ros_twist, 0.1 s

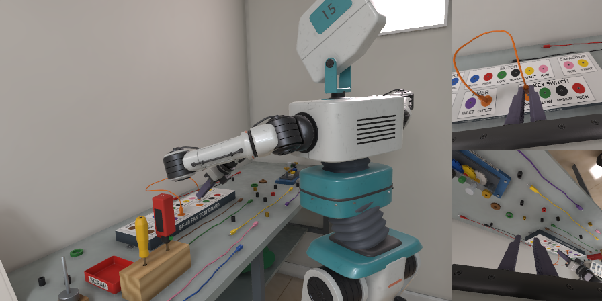R 538 -206 1073, 36 61 -71, -86 51 0, 30. L 518 300 937, 61 35 -71, 50 -87 0, 11. Base. Camera -620 779 1324, 87 -47 -17, -48 -88 -6

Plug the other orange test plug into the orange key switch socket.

right_twist: {linear: {x: 0.000, y: 0.000, z: 0.000}, angular: {x: 0.00, y: 0.00, z: 0.00}}
right_gripper: {position: 0.030}
left_twist: {linear: {x: 0.000, y: 0.000, z: -0.016}, angular: {x: 0.00, y: 0.00, z: 0.00}}
left_gripper: {position: 0.000}
cmd_vel: {linear: {x: 0.000, y: 0.000}, angular: {z: 0.00}}
